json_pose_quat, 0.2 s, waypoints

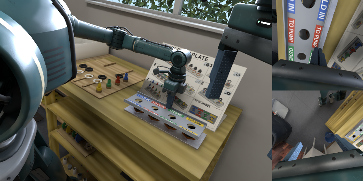R 383 -290 1226, 0 0 -100, 0 100 0, 110. L 530 170 939, 0 0 -100, 74 67 0, 3. Base. Camera 198 -449 1341, 24 85 -46, 97 -20 13
{"right": {"position": [0.383, -0.290, 1.226], "rotation": [0.000, 0.000, 1.000, 0.000], "gripper": 0.110}, "left": {"position": [0.530, 0.170, 0.939], "rotation": [0.001, 0.405, 0.914, -0.001], "gripper": 0.003}, "base": [0.000, 0.000, 0.000]}

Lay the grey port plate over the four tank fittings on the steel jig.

{"right": {"position": [0.383, -0.291, 1.226]}, "left": {"position": [0.544, 0.183, 0.932], "rotation": [0.002, 0.405, 0.915, 0.000], "gripper": 0.000}}
